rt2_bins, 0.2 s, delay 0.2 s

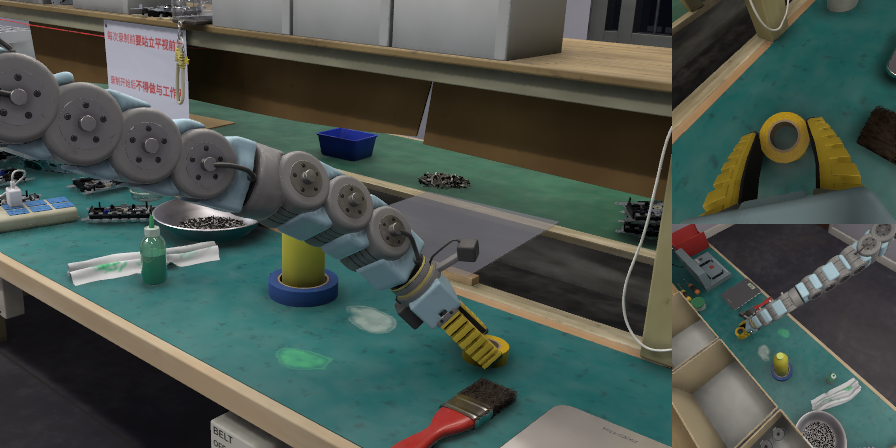R 907 20 17, 67 -26 -70, -35 -94 0, 57. Base. Camera 288 -794 524, 41 85 -32, 90 -43 2

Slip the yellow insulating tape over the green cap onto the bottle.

0 127 128 134 128 128 128 106 128 128 128
